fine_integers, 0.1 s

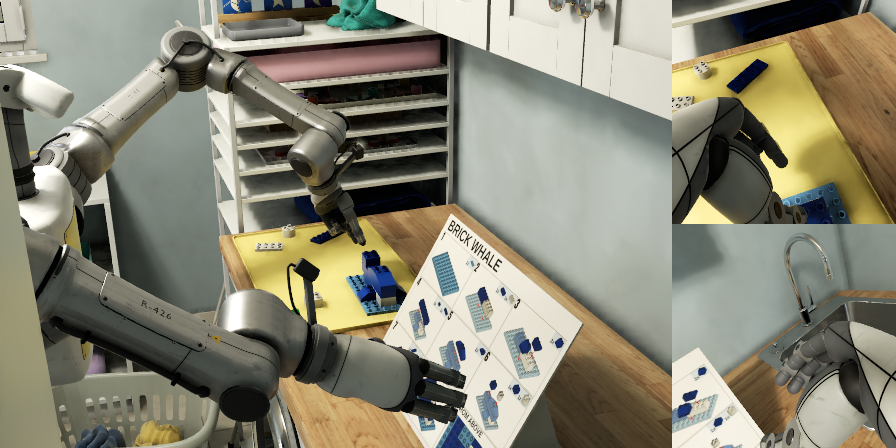R 537 -513 244, 67 47 -57, 57 -82 0, 49, tips 13 18 134, 25 83 135, 7 84 136, -11 84 131. L 675 288 96, 42 -30 -86, 0 -95 33, 27, tips 14 -21 134, 16 -80 136, 7 -47 80, -11 -43 71. Base. Camera 221 -1362 796, 22 90 -36, 97 -25 -4
53720,-51314,24406,-24454,-7737,-12744,4947,1321,1794,13418,2462,8320,13533,657,8402,13580,-1121,8432,13140,67467,28835,9643,27501,1005,6031,2655,1367,-2096,13449,1589,-8043,13570,673,-4699,7966,-1098,-4333,7102,0,0,0

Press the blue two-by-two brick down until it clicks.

53739,-51346,24362,-24447,-7734,-12753,4925,1310,1831,13418,2459,8337,13535,687,8414,13529,-1127,8484,13135,67466,28800,9647,27506,1010,6033,2597,1355,-2173,13428,1626,-8075,13571,678,-4742,7928,-1099,-4317,7104,2,10,1
